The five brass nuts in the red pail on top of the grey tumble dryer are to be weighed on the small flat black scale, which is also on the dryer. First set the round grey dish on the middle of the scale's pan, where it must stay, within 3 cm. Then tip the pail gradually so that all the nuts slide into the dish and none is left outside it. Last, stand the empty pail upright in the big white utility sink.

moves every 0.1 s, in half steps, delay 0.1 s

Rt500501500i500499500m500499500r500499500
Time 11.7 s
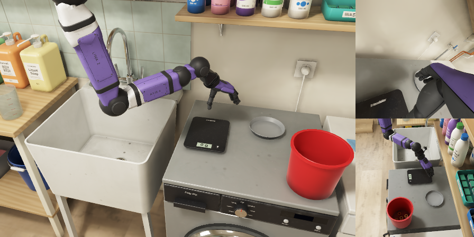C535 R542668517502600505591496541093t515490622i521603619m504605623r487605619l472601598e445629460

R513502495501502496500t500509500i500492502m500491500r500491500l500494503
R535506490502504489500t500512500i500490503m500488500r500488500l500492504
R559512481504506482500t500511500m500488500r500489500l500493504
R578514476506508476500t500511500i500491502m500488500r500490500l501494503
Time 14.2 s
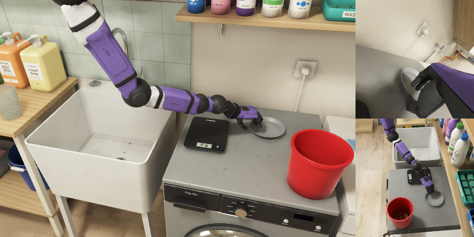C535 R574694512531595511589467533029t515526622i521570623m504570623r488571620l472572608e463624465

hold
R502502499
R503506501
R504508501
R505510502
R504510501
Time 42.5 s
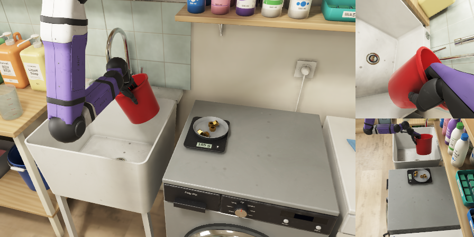C535 R447671526545589507450518585000t515541621i521555621m504551623r488550620l473551606e419624421

R417564530513502536500
R417568530512504532500
R420572527511504530500
R423574528511502526500
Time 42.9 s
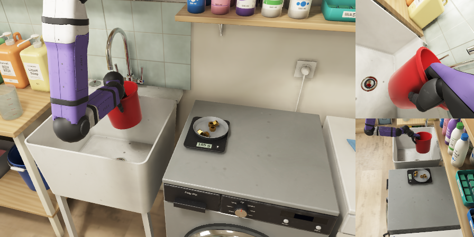C535 R429685531523597512450501587000t515541621i521555621m504551623r488550620l473551606e422625423

R425578527510502522500
R429582526507500512500
R433586526505500507500
R442592521
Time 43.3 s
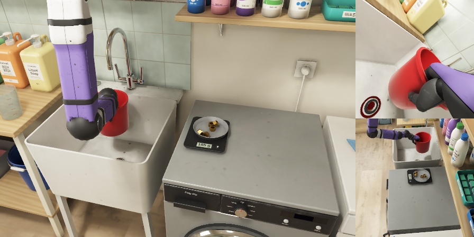C535 R413702536510598516451491587000t515541621i521555621m504551623r488549620l473551606e430627427

R453598517
R472604510
R488606507
R497600503
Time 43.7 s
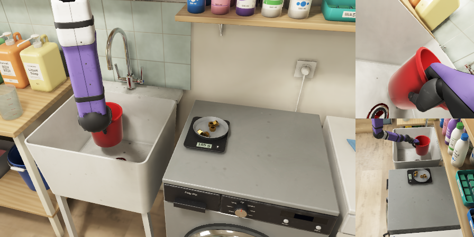C535 R405724539509598516452490587000t515541621i521555621m504551623r488549620l473551606e433630439

R499588503
R501564502
R502540499
R502518499
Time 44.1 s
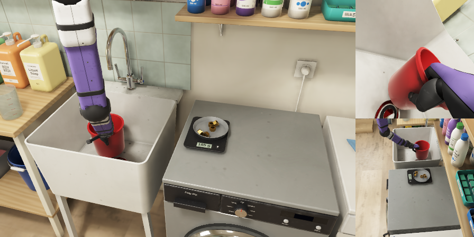C535 R404740540510598517452490587000t515541621i521555621m504551623r488549620l473551606e430631454

hold
R500500500
Rt498529483i500491497r500498499
hold
hold
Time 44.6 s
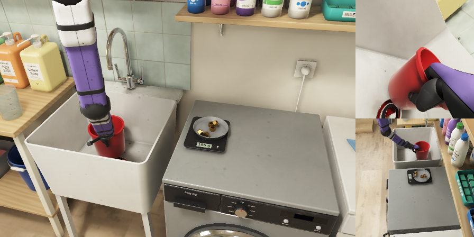C535 R405742539510598517452490587000t516541621i521555621m504551623r488549620l473551606e430630457

hold
R500500500
R500502500
R500504500e501506497
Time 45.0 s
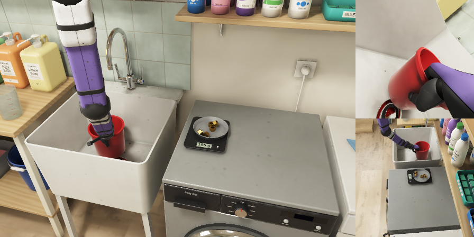C535 R405742539510598517452490587000t516541621i522555621m504551622r488549619l473551606e430630457

R501504502e501510497
R500506500e501510497
R500504500e500508500
R500506500e500508500
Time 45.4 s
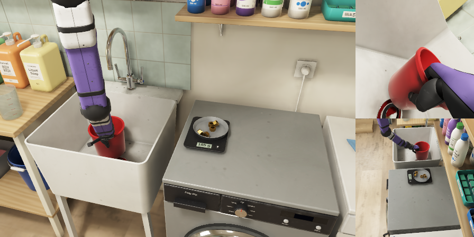C535 R405743539510598517452490587000t516541621i522555621m504551622r488549619l473551606e430632457

R500508500e500508500
R500508500e500510500
R500508500e501510497
R500508500e501512497
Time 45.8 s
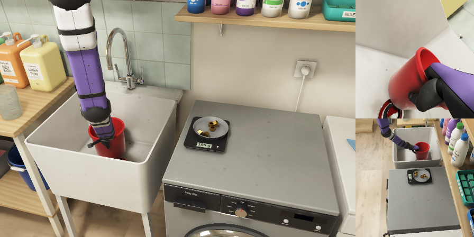C535 R405745539510598517452490587000t516541621i522555621m504551622r488549619l473551606e430633457

R500508500e499512498
R500508500e500510500
R500510500e500512500
R499510503e500512500
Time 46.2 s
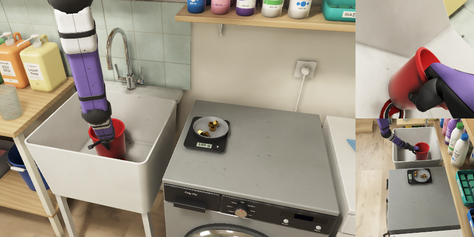C535 R405747539510598517452490587000t516541621i522555621m504551622r488549619l473551606e430635457

R499510503e500512500
R501498496l502499499e500496500
hold
R501500497l499500500
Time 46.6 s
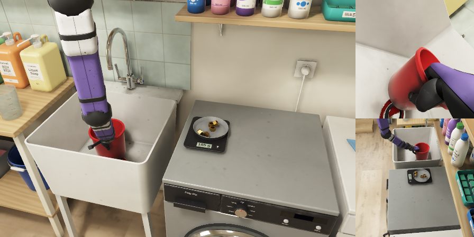C535 R405747539510598517452490587000t516541621i522555621m504551622r488549619l474550606e430637456

Ri499491497r500498499l498507502
Rl501506501
R500500500500500500500t498517493i499495499m501488493r500499500l502501500
Rt500502500i500499500m500499500r501500500l501496499
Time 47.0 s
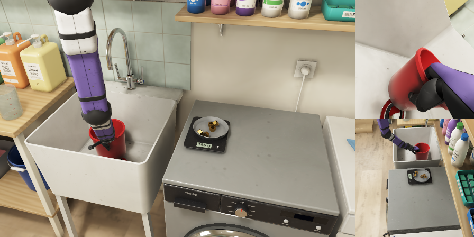C535 R405748539510598517452490587000t516541621i521556621m504551622r487549619l474556607e430636457

R500498500t500499500i500501500m500501500r500502500l499497499
R499498498t499498500i501502501m499503500r500504501l500499499
R499496498t499497499i501503501m500504500r500504500l499503500
Rt499494499i500507501m500509499r500510500l499507501
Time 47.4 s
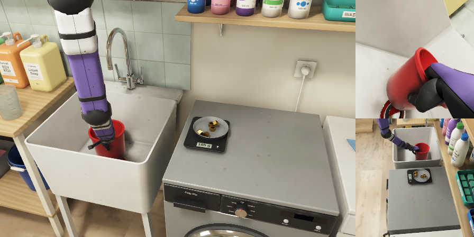C535 R405747539510598517452490587003t516538622i522558622m504554623r488552620l474552606e430636457

R501492497t499484499i499515501m500517500r500520501l498519502
R503478497t499478501i499516501m500518500r500525500l499521501
R502458495t500484501i499514500m500514500
R502432495i500509499m500510500l501509499
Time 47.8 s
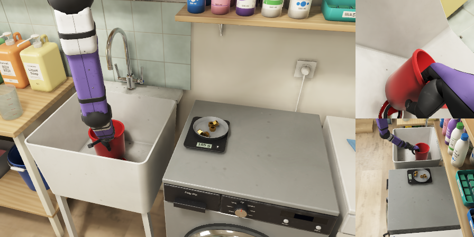C535 R405744539510598517452490587038t515520622i521574624m504572623r488575620l472573608e431636454

R502412495l501506499
R505402492501500504500i500501499
R507402489505498509500l500503500
R511402483507498512500
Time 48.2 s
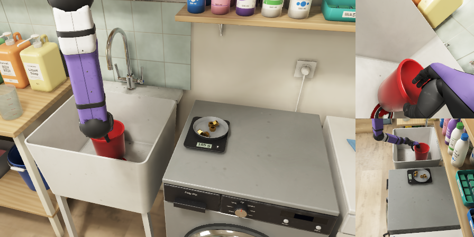C535 R406725538508598518452488587049t515516622i521580623m504579623r488580620l473580607e433635439

R511408483507498512500
R510416486507498512500
R507432489506498511500
R504448492
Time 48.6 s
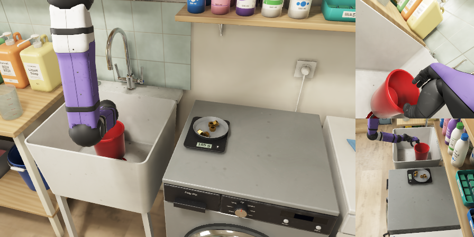C535 R408706534499597522452480585049t515516622i521579623m504580623r488580620l472581606e430632426

R501466497
hold
hold
hold
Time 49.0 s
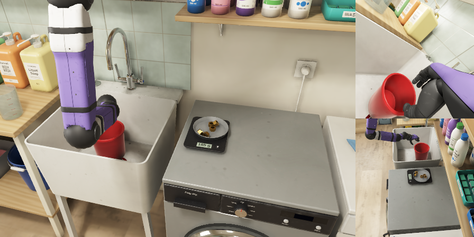C535 R408700534497597523452479585049t515516622i521579623m504580623r488580620l473581606e428631423

hold
hold
hold
hold
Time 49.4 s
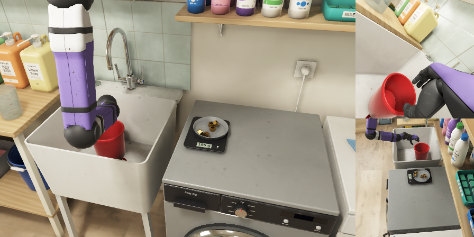C535 R408700534497597523452479585049t515516622i521579623m504580623r488580620l473581606e428631423

hold
hold
hold
hold
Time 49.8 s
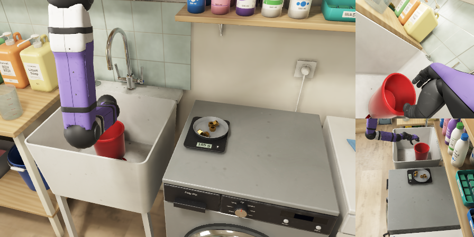C535 R408700534497597523452479585049t515516622i521579623m504580623r488580620l473581606e428631423

done
